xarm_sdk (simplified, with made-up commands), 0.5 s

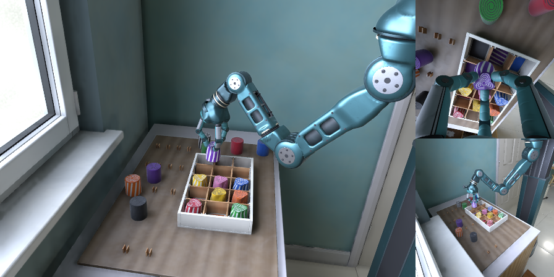R 509 -218 142, 1 1 -100, -99 15 -1, 30, tips 0 -23 152, 20 12 151, -20 11 151. Base. Camera 396 817 707, 11 -88 -46, -99 -14 3
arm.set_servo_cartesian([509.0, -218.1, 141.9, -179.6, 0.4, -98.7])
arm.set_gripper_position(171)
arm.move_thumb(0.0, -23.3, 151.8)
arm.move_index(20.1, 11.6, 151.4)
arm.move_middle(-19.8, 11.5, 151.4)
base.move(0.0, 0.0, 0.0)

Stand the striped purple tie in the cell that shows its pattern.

arm.set_servo_cartesian([474.5, -248.2, 135.1, -180.2, 0.0, -103.7])
arm.set_gripper_position(84)
arm.move_thumb(0.0, -22.2, 151.5)
arm.move_index(17.8, 10.0, 150.4)
arm.move_middle(-17.8, 10.0, 150.6)
